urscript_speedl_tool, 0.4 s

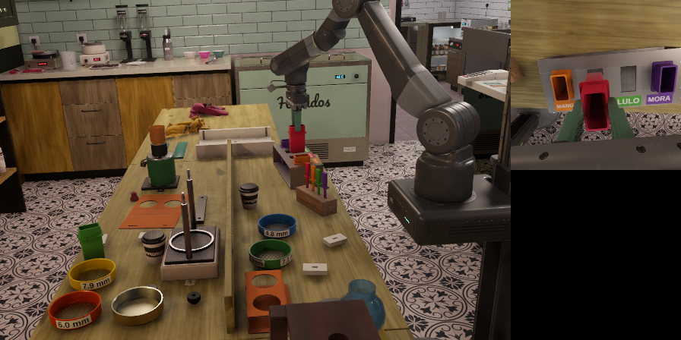R 126 463 1722, 0 100 0, -18 0 98, 29. Base. Camera 657, -1 34 94, 100 4 0

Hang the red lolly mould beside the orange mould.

speedl(in_tool([0.001, 0.000, 0.055, -0.02, 0.00, 0.02]), a=5)
rq_move(199)
set_base([0.000, 0.000, 0.000])
